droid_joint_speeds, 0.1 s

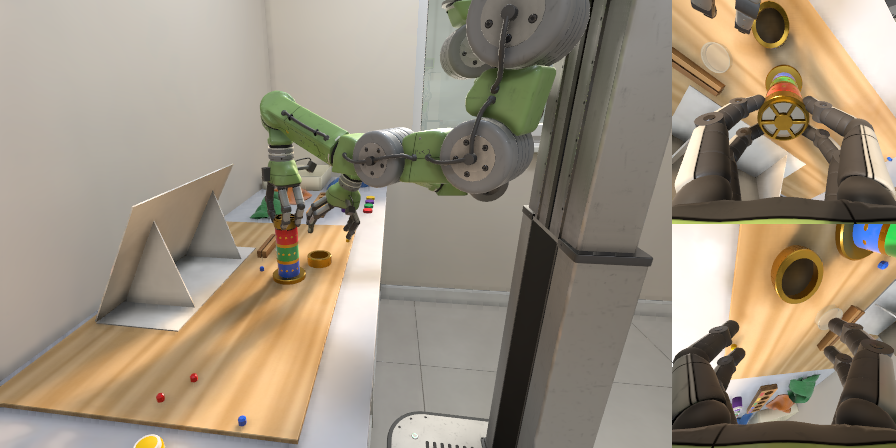R joints -5 -42 47 106 21 -105 13, 415 -225 894, 40 -18 -90, 86 42 29, 100, tips 19 -58 146, 18 58 147, -18 58 147, -18 -58 147. L joints -34 10 61 39 126 140 111, 497 -81 968, 0 0 -100, -66 75 0, 39, tips 19 27 146, 18 -28 146, -18 -29 146, -18 28 146. Torso joints 754. Base. Camera 232 729 1260, 16 -93 -34, -99 -16 -2

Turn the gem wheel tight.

[-0.93, -0.24, -0.37, 0.25, -0.70, 0.63, -0.78, 0.21, 0.000, 0.000, 0.000, 0.000, 0.000, 0.000, 0.000, 0.000, 0.000, 0.000, 0.000, 0.000, 0.01, 0.02, -0.02, -0.01, 0.01, -0.01, 0.00, 0.80, 0.000, 0.000, 0.000, 0.000, 0.000, 0.000, 0.000, 0.000, 0.000, 0.000, 0.000, 0.000, 0.000, 0.000, 0.000, 0.00]
